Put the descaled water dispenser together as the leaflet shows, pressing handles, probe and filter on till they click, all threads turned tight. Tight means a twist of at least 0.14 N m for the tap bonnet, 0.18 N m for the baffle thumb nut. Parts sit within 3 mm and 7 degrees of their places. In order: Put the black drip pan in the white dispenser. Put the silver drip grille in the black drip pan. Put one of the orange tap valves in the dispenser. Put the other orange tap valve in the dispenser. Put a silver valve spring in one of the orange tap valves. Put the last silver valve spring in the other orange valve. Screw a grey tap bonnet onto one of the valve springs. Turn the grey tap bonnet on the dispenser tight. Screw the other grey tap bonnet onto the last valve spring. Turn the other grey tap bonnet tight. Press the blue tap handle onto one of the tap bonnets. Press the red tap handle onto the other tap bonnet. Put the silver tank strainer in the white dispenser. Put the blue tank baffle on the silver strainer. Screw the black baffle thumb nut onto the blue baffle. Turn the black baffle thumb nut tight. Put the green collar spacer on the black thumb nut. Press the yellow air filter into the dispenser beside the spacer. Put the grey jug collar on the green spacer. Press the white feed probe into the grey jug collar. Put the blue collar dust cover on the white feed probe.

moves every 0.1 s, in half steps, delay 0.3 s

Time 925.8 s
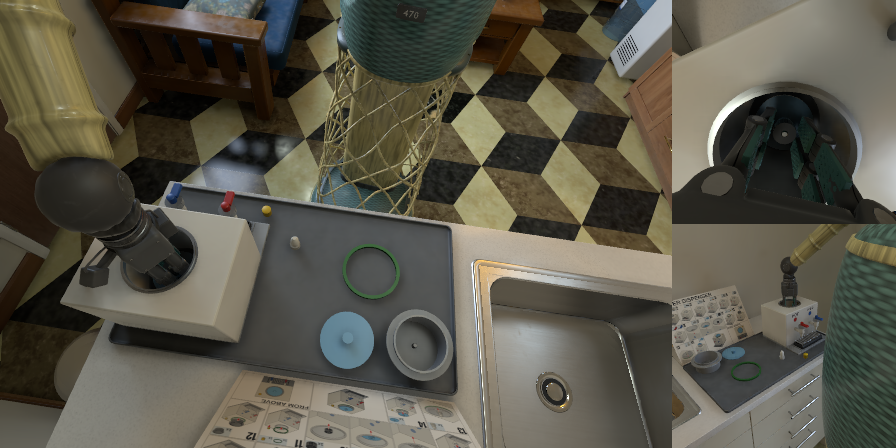C562 R436636298499600499417500555031e413506392

R502500500500392500500
R502500500500394500500
R500500500500394500500
R500500500500392500500
R502500500500392500500e480526511
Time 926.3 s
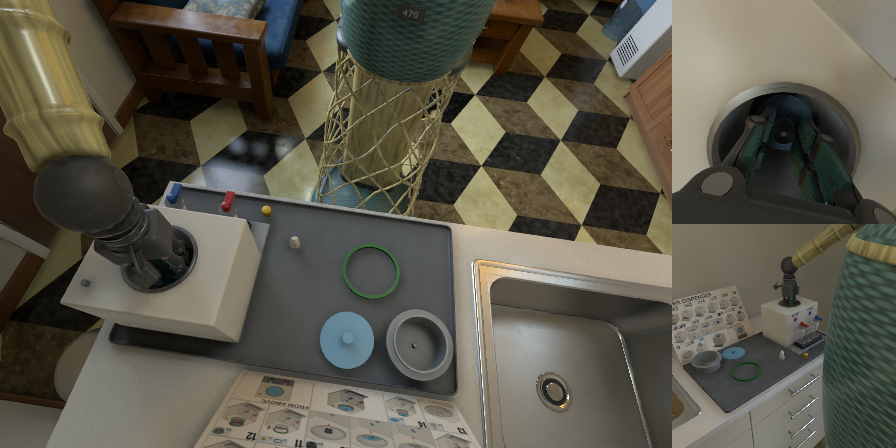C562 R436636298499600499409499459031e403516396

R502498500500394498500
R502498500500396500500
R500500502500398500500
R500500500500398500500
R502500500500398500500
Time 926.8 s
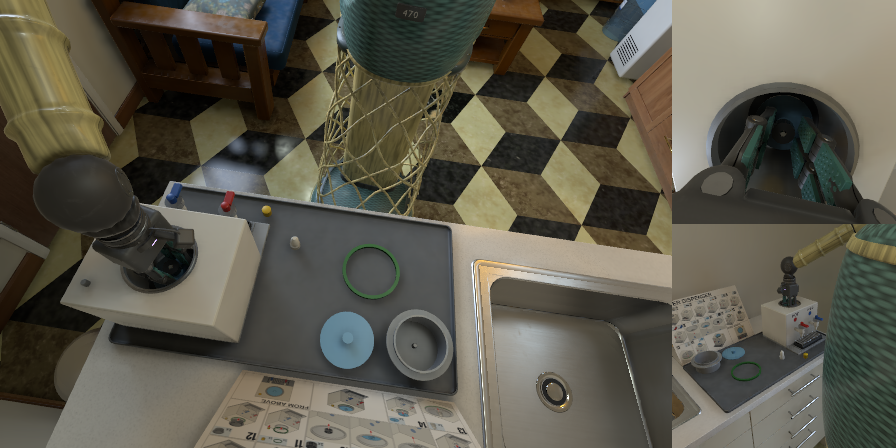C562 R435636298500600499486499401031e397524399

R502500500500398500500
R502500502500398500500
R502500500500398500500
R502498500500398500500
R500500500500398500500
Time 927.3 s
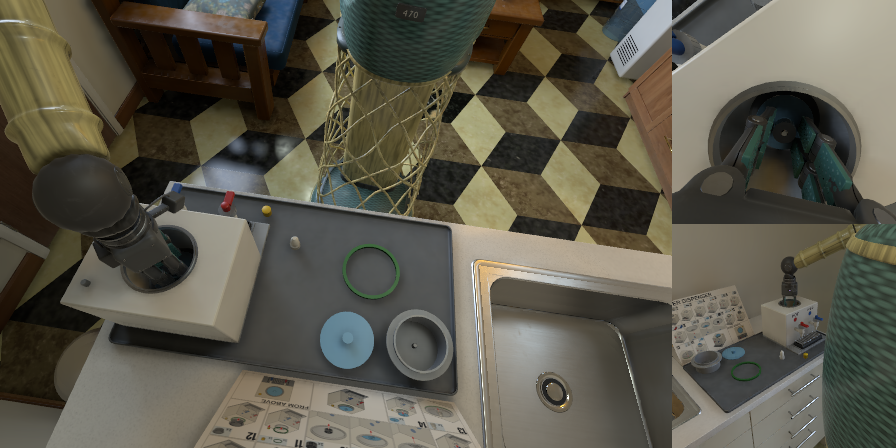C562 R436636298500600499574500432031e394530401

R500500500500416500500
R502498500500456500500
hold
hold
hold
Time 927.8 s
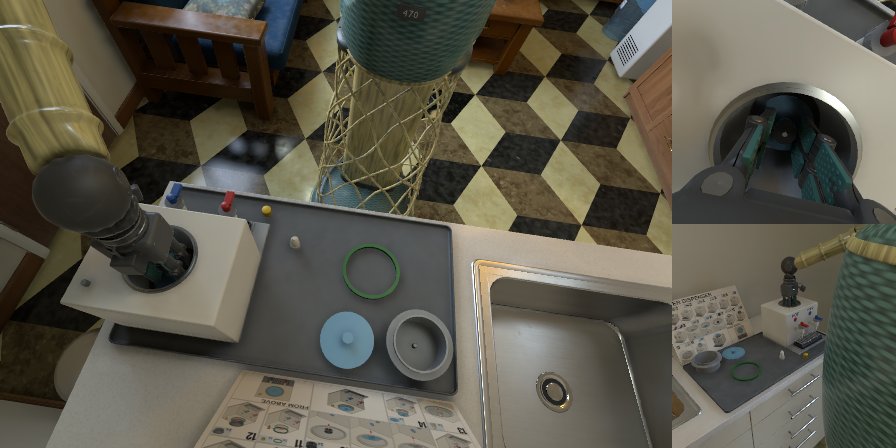C562 R435636298500600499600500507031e392534402

R500500500500500500490
hold
hold
hold
R500498500500522502500
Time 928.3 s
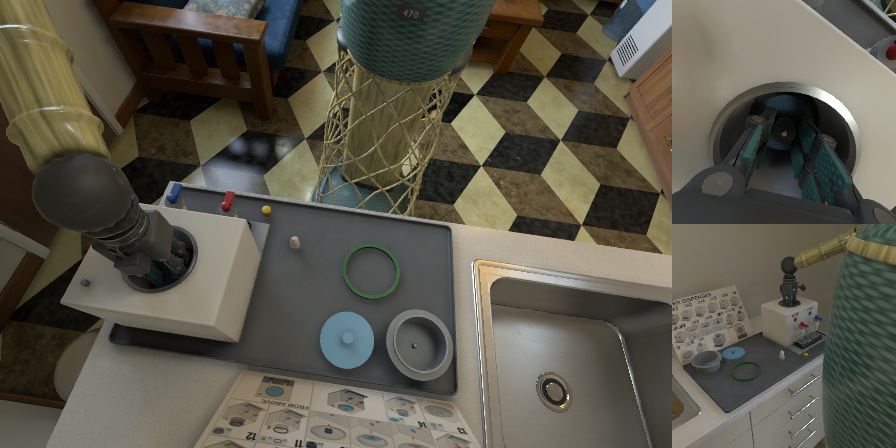C562 R435636298500600499599500513024e392534402

R500500500500562502500
R500500500500594500500
R500500500500604500500e512476494
R500500500500606500500
R502500500500606500500
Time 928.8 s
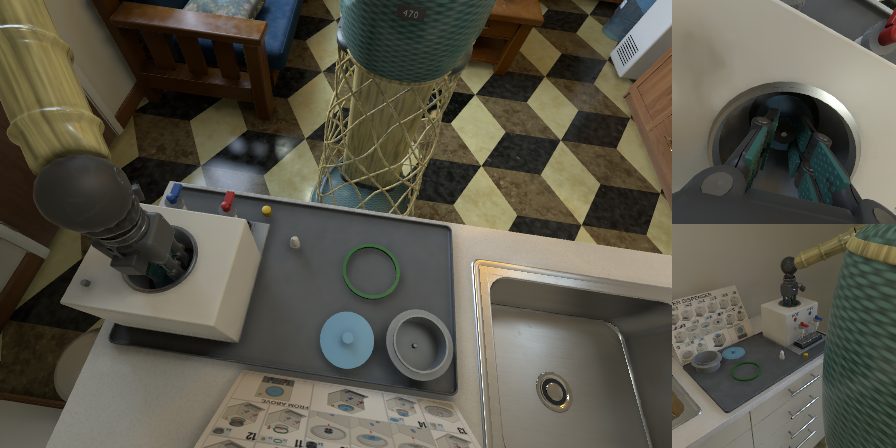C562 R436636298500600499598500482023e393532402

R502500500500604502500
R502500500500604502500
R502500500500606500500
R502500500500606500500
R502500500500606500500
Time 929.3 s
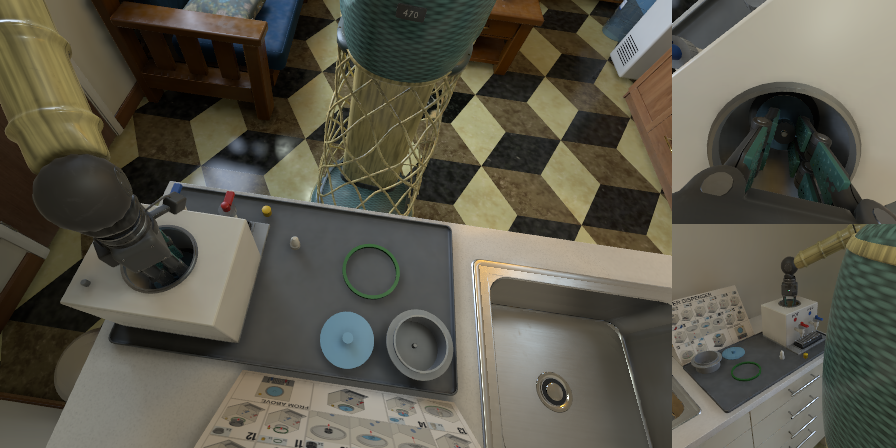C562 R436636298499600499539499408023e396526400

R502500500500606500500
R502500500500606500500e522468489
R502500500500604500500
R502500500500604500500
R502500500500606500500
